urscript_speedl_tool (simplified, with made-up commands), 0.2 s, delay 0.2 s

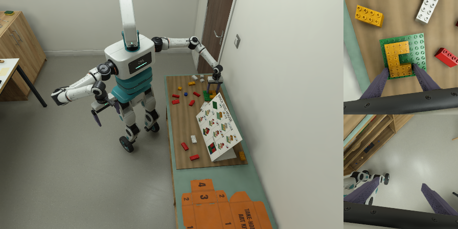R -362 1004 761, 0 100 0, -70 0 -71, 128. L 414 1303 1315, 0 100 0, -100 0 -5, 75. Base. Camera 1336, 2 78 62, 100 -3 0

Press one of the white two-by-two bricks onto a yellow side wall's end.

right: speedl(in_tool([0.000, 0.000, 0.000, 0.00, 0.00, 0.00]), a=5)
right: rq_move(0)
left: speedl(in_tool([-0.028, 0.009, -0.143, 0.00, 0.00, 0.00]), a=5)
left: rq_move(157)
set_base([0.000, 0.000, 0.00])
